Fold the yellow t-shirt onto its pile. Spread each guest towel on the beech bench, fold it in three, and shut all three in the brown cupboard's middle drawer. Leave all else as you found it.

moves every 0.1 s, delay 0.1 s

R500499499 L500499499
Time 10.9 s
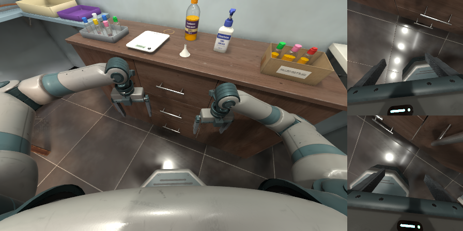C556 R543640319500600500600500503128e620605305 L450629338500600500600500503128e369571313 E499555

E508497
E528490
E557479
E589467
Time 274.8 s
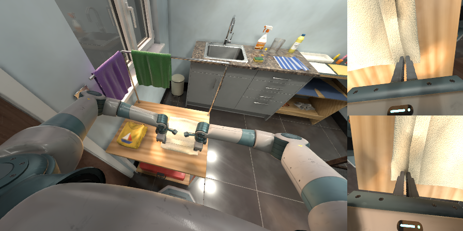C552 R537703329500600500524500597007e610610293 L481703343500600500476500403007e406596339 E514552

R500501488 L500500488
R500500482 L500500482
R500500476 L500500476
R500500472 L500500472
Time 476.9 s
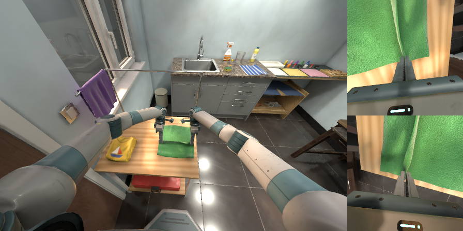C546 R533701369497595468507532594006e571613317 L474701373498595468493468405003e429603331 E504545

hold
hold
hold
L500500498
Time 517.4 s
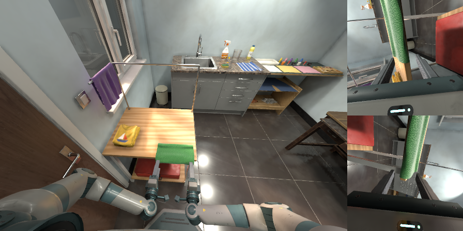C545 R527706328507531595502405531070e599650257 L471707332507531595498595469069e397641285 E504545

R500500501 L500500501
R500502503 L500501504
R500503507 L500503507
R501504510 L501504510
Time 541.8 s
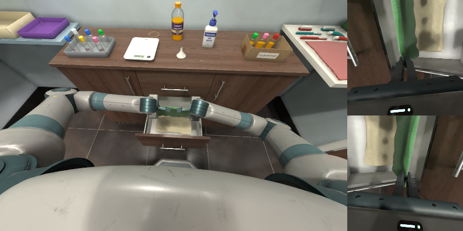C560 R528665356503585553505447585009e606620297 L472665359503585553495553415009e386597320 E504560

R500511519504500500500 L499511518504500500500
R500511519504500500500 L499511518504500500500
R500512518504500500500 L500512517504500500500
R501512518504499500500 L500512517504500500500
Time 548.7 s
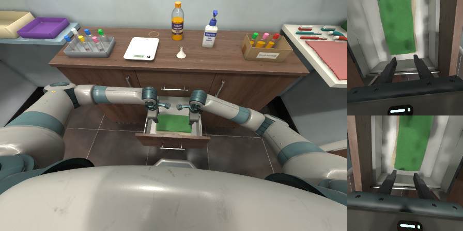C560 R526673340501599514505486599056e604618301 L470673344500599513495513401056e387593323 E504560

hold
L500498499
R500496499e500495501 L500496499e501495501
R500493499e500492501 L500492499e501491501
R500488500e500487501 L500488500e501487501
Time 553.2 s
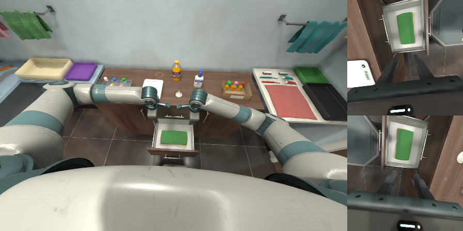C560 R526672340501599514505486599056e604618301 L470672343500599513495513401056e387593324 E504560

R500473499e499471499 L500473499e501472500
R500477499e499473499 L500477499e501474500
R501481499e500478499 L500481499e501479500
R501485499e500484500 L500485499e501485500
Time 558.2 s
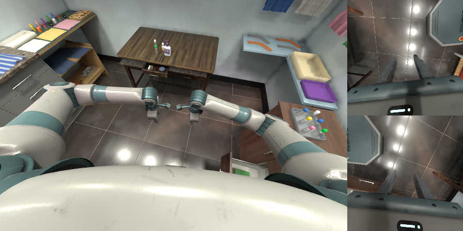C560 R526673340501599514505486599056e603618302 L470673344500599513495513401056e386592320 E504560

B489494550
B490494545
B491495539
B492496534
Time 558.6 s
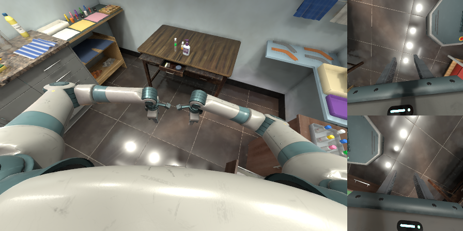C560 R526673340501599514505486599056e604618302 L471673344500599513495513401056e386592321 E504560

B493496530
B494497525
B496498519
B497498513
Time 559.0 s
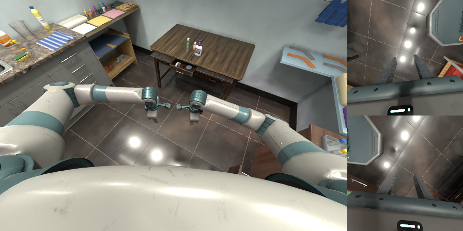C560 R526673340501599514505486599056e604618301 L470673344500599513495513401056e387592324 E504560

B498499508
hold
B500501504
B500502509
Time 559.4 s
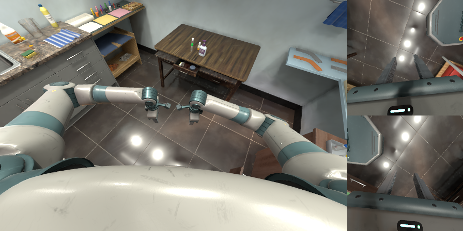C560 R526673340501599514505486599056e604618301 L470673344500599513495513401056e387592323 E504560

B500503515
B500504520
B501505526
B501507532
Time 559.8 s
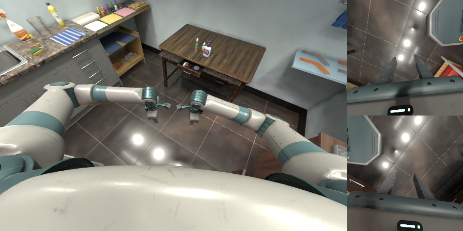C560 R526673340500599514505486599056e603618302 L470673343500599513495513401056e386592322 E504560

B500508538
B500509543
B500510548
B500511553
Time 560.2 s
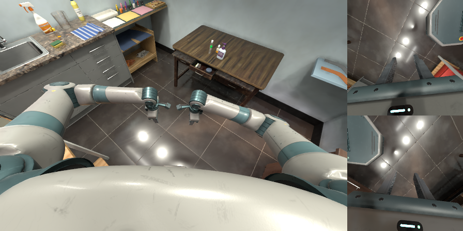C560 R526673340500599514505486599056e604618300 L470673343500599513495513401056e387592323 E504560

B500512558
B500513562
B500514566
B500515569
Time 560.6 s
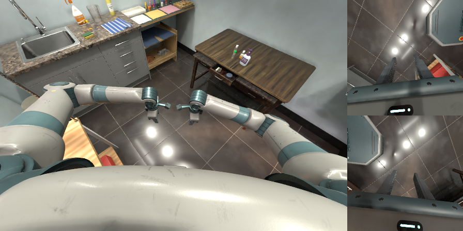C560 R526673340501599514505486599056e604618300 L470673343500599513495513401056e387592323 E504560

B500515573
B500516576
B500516579
B500517581
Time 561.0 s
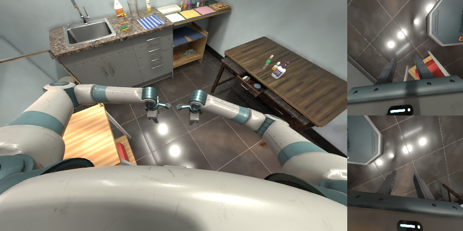C560 R526673340501599514505486599056e601618304 L470673343500599513495513401056e383592320 E504560

B500517583
B500518585
B500518586
B499518587
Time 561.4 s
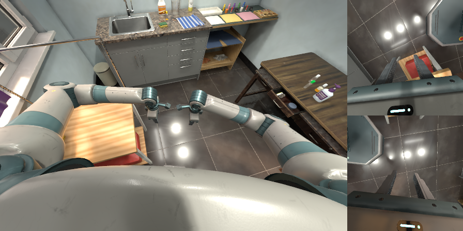C560 R526673340501599514505486599056e601618304 L470673343500599513495513401056e383592320 E504560

B499518587
B500518587
B500518587
B500518586
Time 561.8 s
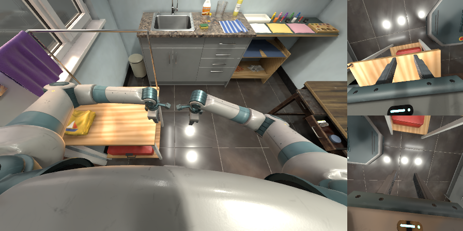C560 R526673340501599514505486599056e604618300 L470673343500599513495513401056e387592323 E504560

B500518585
B500517583
B499517581
B500517579
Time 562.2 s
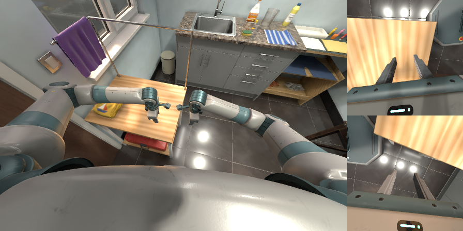C560 R526673340501599514505486599056e601618303 L470673343500599513495513401056e383592320 E504560

B500516576
B500515573
B500515570
B500514566
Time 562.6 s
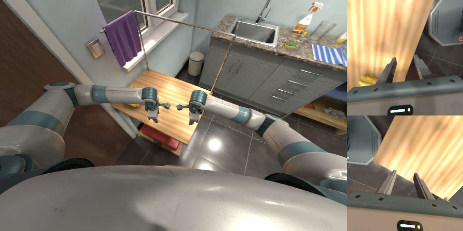C560 R526673340501599514505486599056e605618300 L470673343500599513495513401056e387592323 E504560

B500513562
B500512558
B500511553
B500510548
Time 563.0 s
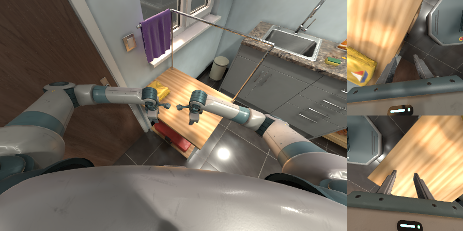C560 R526673340501599514505486599056e603618302 L470673343500599513495513401056e385592321 E504560

B500509543
B500508538
B500507533
B501505527
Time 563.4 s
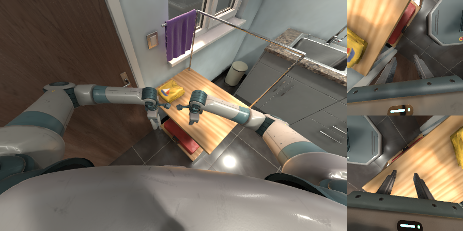C560 R526673340501599514505486599056e603618302 L470673343500599513495513401056e386592322 E504560

B501504521
B500503515
B500502510
hold
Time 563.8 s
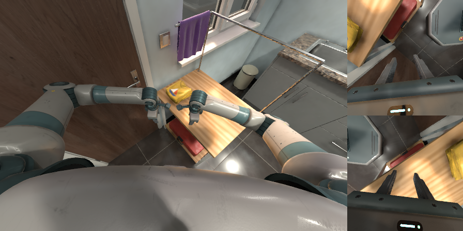C560 R526673340501599514505486599056e604618301 L470673343500599513495513401056e387592323 E504560

hold
hold
E500492
E500471
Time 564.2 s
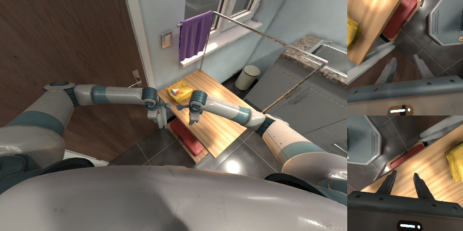C560 R526673340501599514505486599056e604618301 L470673343500599513495513401056e387592323 E504560

E500449
E500439
E500452
hold
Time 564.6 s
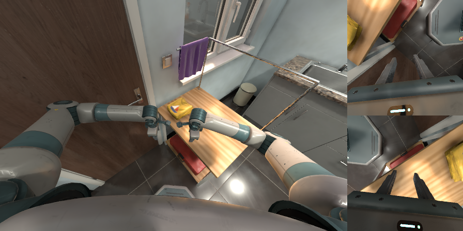C549 R526677337501599514505486599056e605621298 L471677341500599513495513401056e387596321 E504549

hold
hold
hold
hold
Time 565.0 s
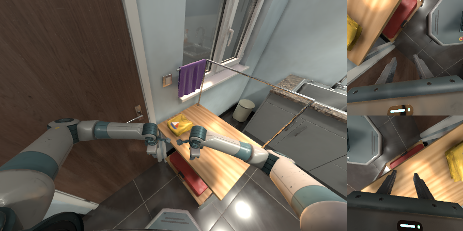C545 R527678336501599514505486599056e604623297 L471678340500599513495513401056e387597320 E504545

hold
R500497502503500500500 L501497501502500500500
R501494506506500500503 L503495505505500500503
R502489511510500499500 L505492509508500499500
R503485516514500499500 L507489513512500499500
R504482521517500499500 L509486516514500499500
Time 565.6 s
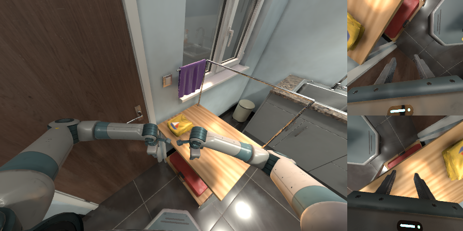C545 R527677338501598519505481598059e605622297 L471677341500599517495517402059e388597320 E504545

R505480524520500499500 L511483518516501499500
R506478527521501499500 L513482520517501499500
R508477529522501499503 L514480521518501499503
R509475530522500499500 L514480522518500499500
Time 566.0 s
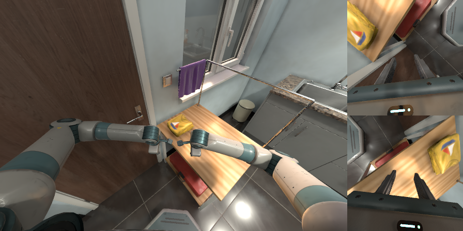C545 R528671346502593538505462593059e607621297 L474672347502595532495532405059e389598321 E504545

R509475530522500498500 L514478523518500499500
R510474531523500498500 L515478523519500499500
R511474531523500498503 L516477523519500499500
R512473532523500499500 L517476523519500499500
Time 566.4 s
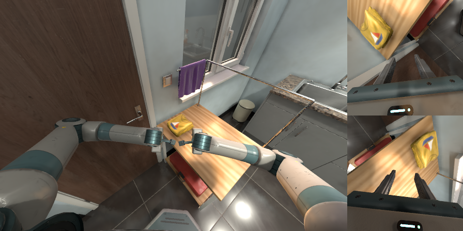C545 R531664355504581558504442581062e610620296 L479666355503587550495550413062e392599323 E504545

R512472533522500499500 L518475522518501498504
R513471533522500499500 L518474522518501499500e516500508
R514471533522501499500 L518474523518501499500e517499508
R514470534523501499500 L519473523518500499500e519499509
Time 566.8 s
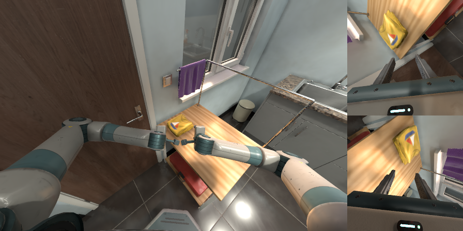C545 R534656366505565576504424565065e613619294 L484659362504575566495566425066e397600324 E504545

R515470534523500499504 L520473523518500499500
R515470534523500498500 L521472523518500499500
R516470533522500498500e509495497 L521472523519500499504
R516469533522500498500e507495499 L521471523519501498500
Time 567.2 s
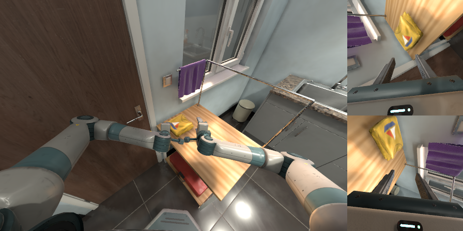C545 R539647377506544589503410544069e616618292 L490651370505561579496579439066e403600327 E504545

R516469534522500499500e507494499 L521471522518501498500
R516469534520498499500 L521470522518499499500
R516470535517497500503 L522470522517497500500
R517470535514495500500 L522469523517496500500
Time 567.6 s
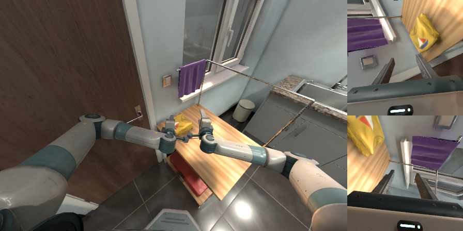C545 R545636390506520598501402520070e620615292 L497641378505542591497591458070e412600330 E504545

R518471536512494500500 L523468523517495501503
R520470538511493500500 L524467523517495501500e538495510
R521470539510493501500 L525466523517494501500e541494510
R523469540510492501500 L526465524517494500500e541493509
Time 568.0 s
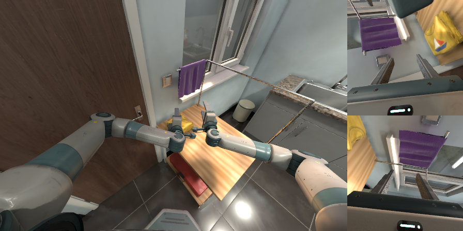C545 R550628400501508600501400508072e622612292 L504633385501527596498596473073e420600332 E504545

R524469541510493501503 L526464524517494500500e542492508
R525469542510493500500 L527463524517494500500
R525469543509493500500e505484508 L528462524517494501503
R527468544510493500500e502486509 L528462525517494501500
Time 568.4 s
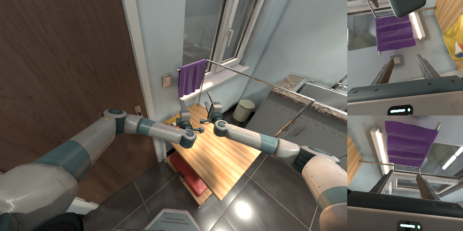C545 R557619414493497600502400497075e626606293 L512622393494509599499600491073e433597335 E504545

R527468544509493500500 L529462524517495501500
R525471541509493500500 L527464522515495501500
R522474536508494500500 L524468519513496500500
R518480527506495500500 L518474514510497500500
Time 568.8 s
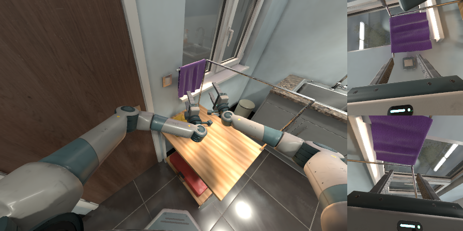C545 R566609428486487598503401487075e626602295 L521610401488491599498600509076e447594336 E504545

R513485519504497500500 L513481510508498500500
R507490511 L507488505
L503493502
hold
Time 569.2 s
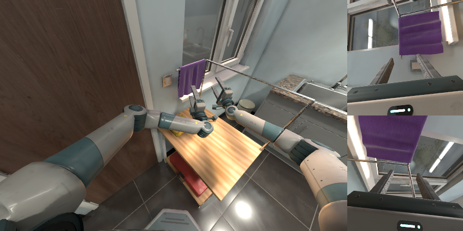C545 R571604436481481596504402482075e624602297 L527604406485481597497598519076e455592335 E504545

hold
hold
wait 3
R497497498 L497499499
R496497498
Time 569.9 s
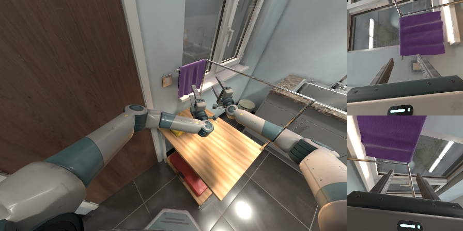C545 R571604436481481596504402481075e624602297 L527603406485481597497598519076e455592335 E504545

hold
hold
hold
L498499498
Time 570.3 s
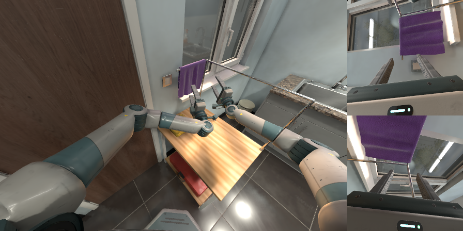C545 R571604436481481596504402481075e624602297 L527603406485481597497598519076e455592335 E504545

R498500499 L498500498
R498504499e497505503 L498504498e502504500
R498511499e497512503 L498511499e502511500
R499518498e498520502 L498519499e502519500
R499525499e497526502 L499526499e502526499
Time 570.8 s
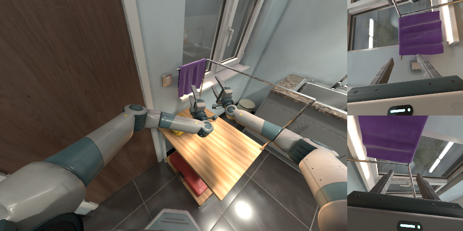C545 R570604437481481596504402481075e624601298 L526604406485481597497598519076e455591335 E504545

R499531499e496531501 L499532499e503531498
R499531499e496532502 L499531499e503532498
R499531498e496532501 L499531499e502532499
R499528498e497531502 L499528499e502530499
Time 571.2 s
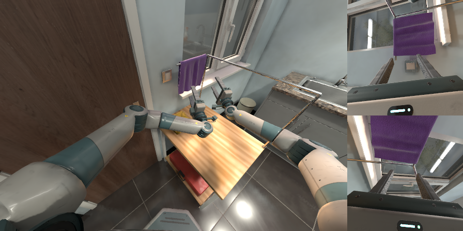C545 R571605436481481596504402481075e623603298 L526605406485481597497598519076e455593335 E504545

R499526498e497529502 L499527499e502529500
R499526499e497529502 L498526499e502529499
R499525499e497528502 L498525499e501528500
R498526499e497528502 L498526499e501528499
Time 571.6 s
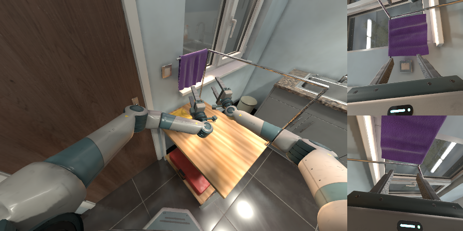C545 R571605436481481596504402481075e623602298 L527605406485481597497598519076e455592335 E504545

R498525498e498528502 L499526498e502528500
R498526498e498528502 L499526498e502528500
R499525498e498529502 L499526498e502529500
R499526499e498529502 L499527499e502529500
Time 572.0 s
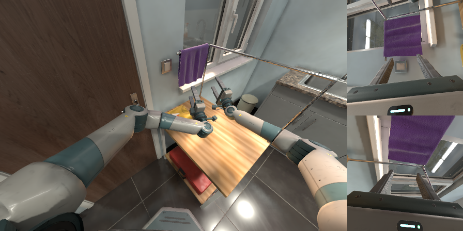C545 R570605436481481596504402481075e623603298 L526605406485481597497598519076e455593335 E504545

R499528499e497530502 L499528499e502530499
R499527499e497529502 L499527499e501529499
R499525499e497528502 L499526499e501528499
R499524499e498527502 L498524499e501527500
